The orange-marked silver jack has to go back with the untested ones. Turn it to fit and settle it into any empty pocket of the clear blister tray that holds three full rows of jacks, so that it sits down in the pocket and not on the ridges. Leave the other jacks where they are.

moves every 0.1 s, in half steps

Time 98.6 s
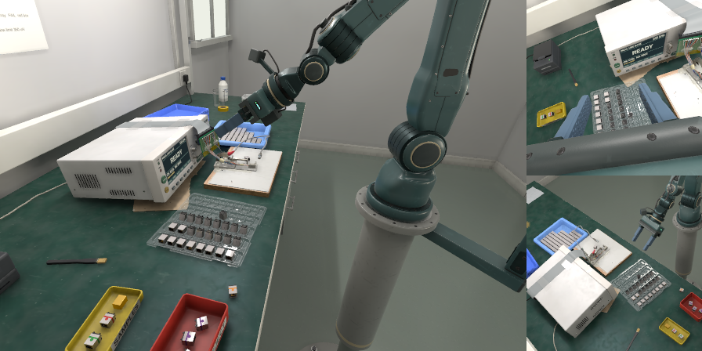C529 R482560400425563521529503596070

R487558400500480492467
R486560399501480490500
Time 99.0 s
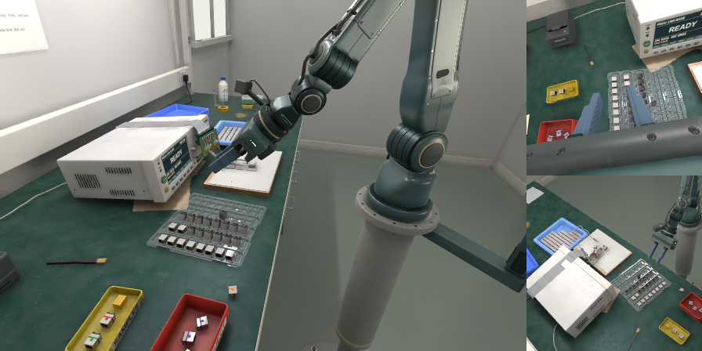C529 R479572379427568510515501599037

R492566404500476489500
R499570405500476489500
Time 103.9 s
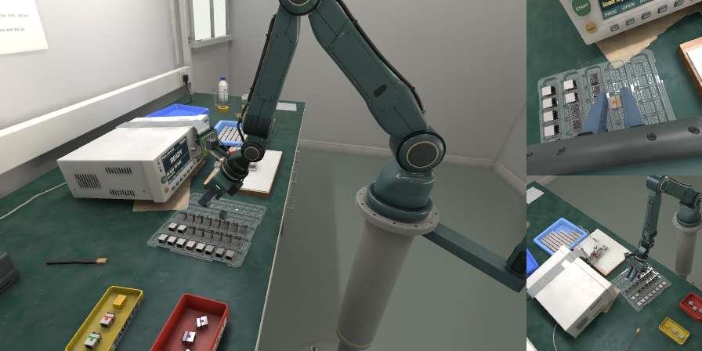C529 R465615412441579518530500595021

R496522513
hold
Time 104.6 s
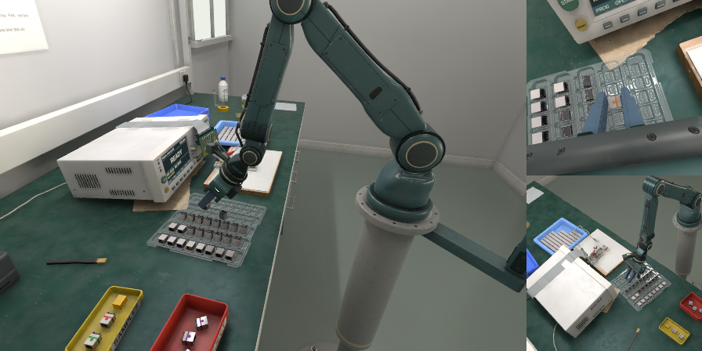C529 R464619414441579519531500595021

R500510500
R500510500
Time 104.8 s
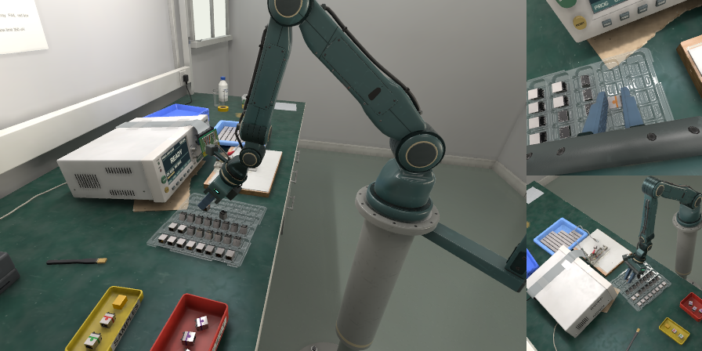C529 R464620414441579519531500595021

R500510500
R500512500
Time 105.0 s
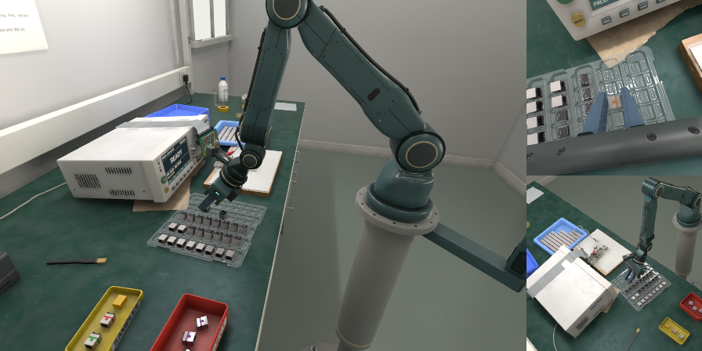C529 R464621414441579519531500595021

R500512500
R500512500
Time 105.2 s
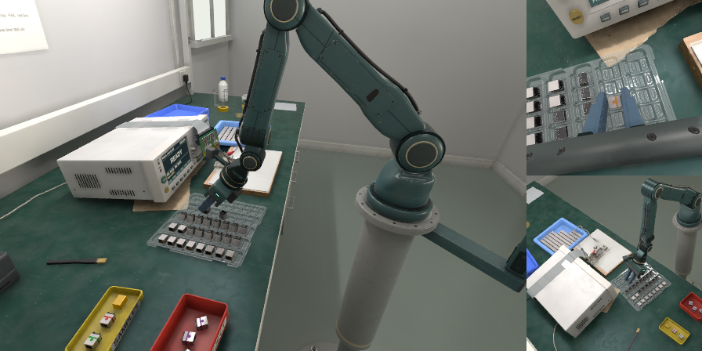C529 R464622414441579519531500595021

R500508500
R500500500
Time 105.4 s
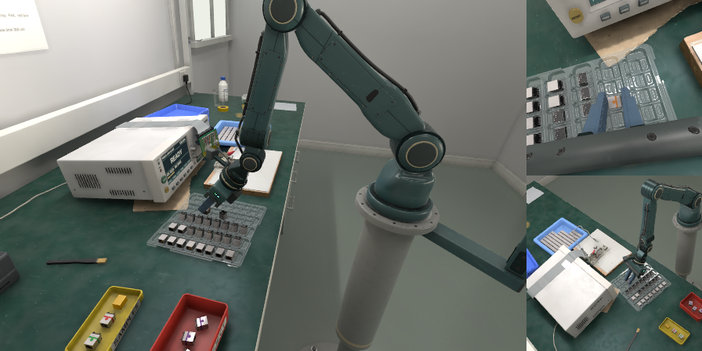C529 R464622414441579519531500595021

hold
hold
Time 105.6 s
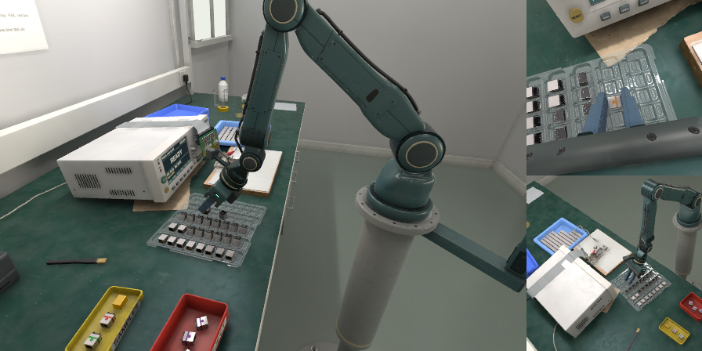C529 R464622414441579519531500595021

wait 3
R500500500500500500516
hold
hold
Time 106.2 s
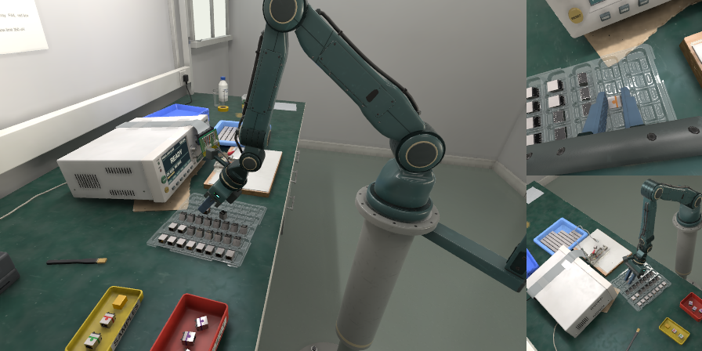C529 R464622414441579519531500595021

hold
hold
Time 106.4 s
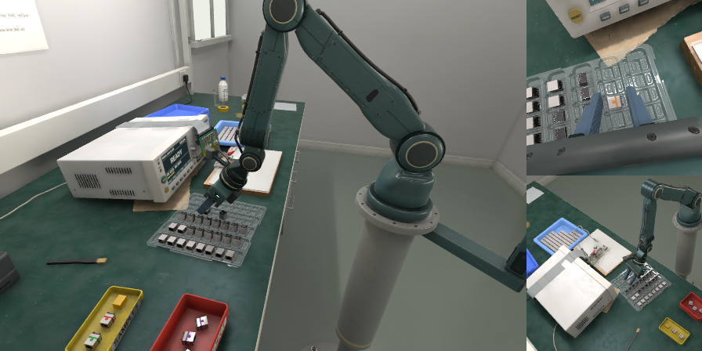C529 R464622414441579519531500595037

hold
R500494500
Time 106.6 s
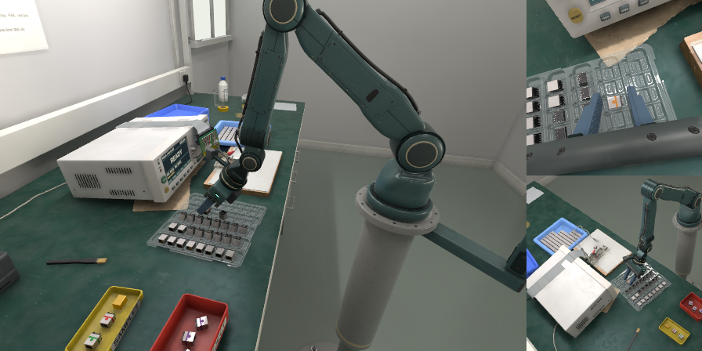C529 R464622414441579519531500595037

R503480500
R504462498
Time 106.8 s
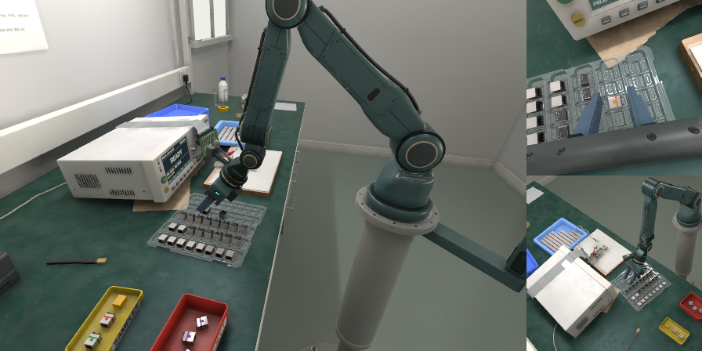C529 R464621414441579519531500595037

R511444497500502500500
R517436494
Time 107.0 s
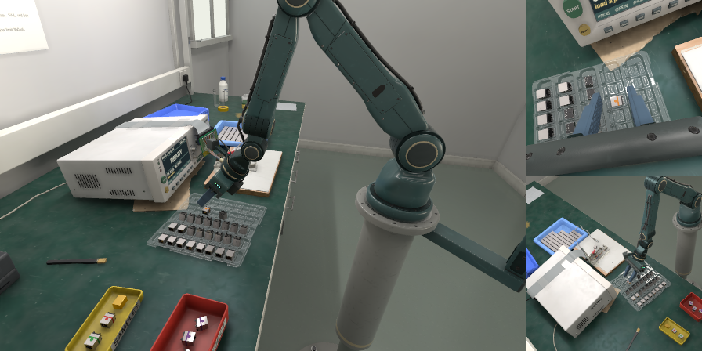C529 R465614414441579519531500595037

R524436492
R528442491
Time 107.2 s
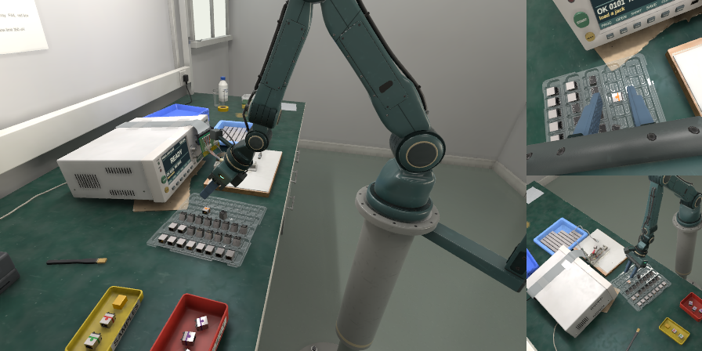C529 R468607413442579519532500595037

R528456491
R521472492
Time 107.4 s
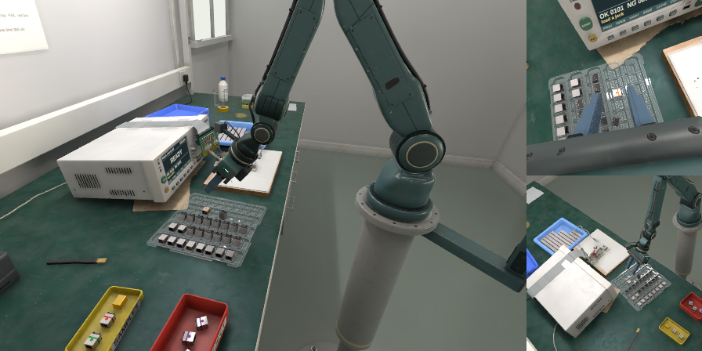C529 R471603412442579519532500595037

R511486497
hold
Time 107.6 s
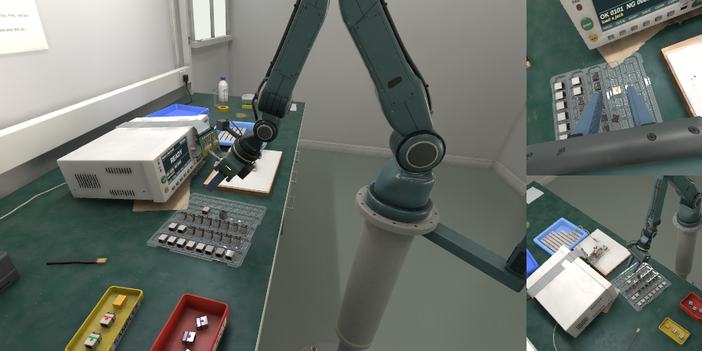C529 R472602412442579519532500595037

hold
hold
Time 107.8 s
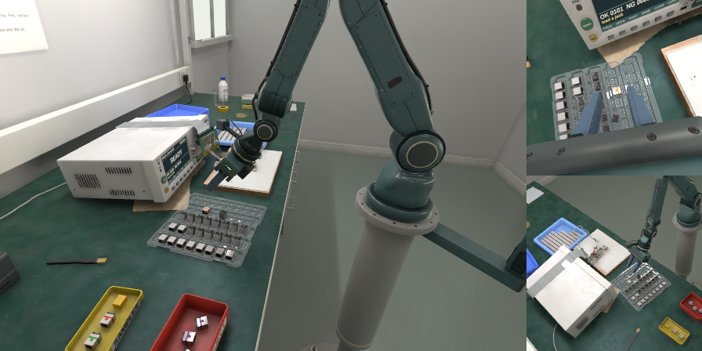C529 R472602412442579519532500595037

hold
hold
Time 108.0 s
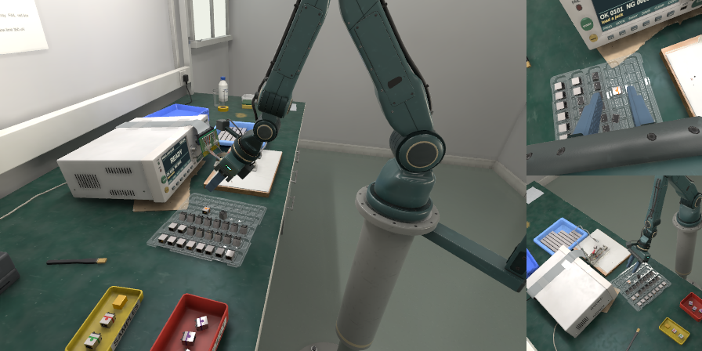C529 R472602412442579519532500595037

hold
hold
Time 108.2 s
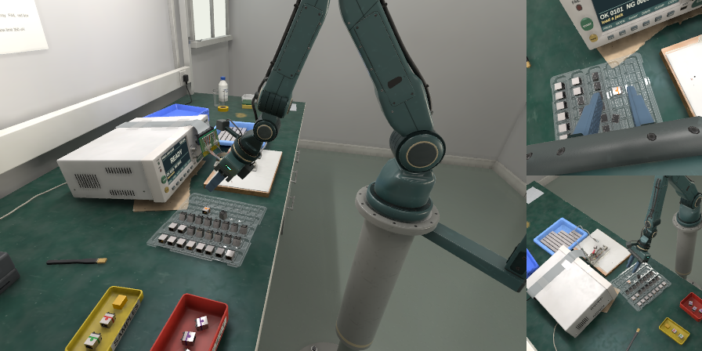C529 R472602412442579519532500595037

hold
hold
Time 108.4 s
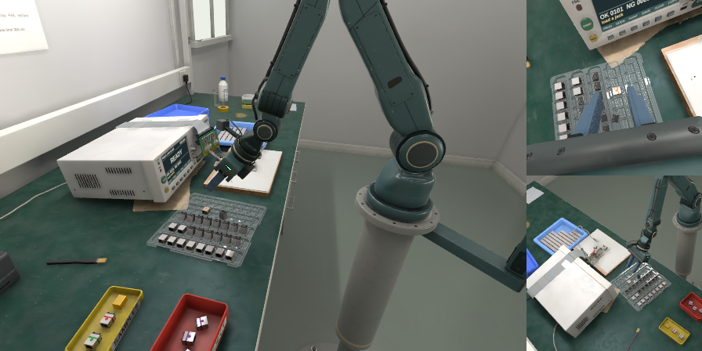C529 R472602412442579519532500595037

done
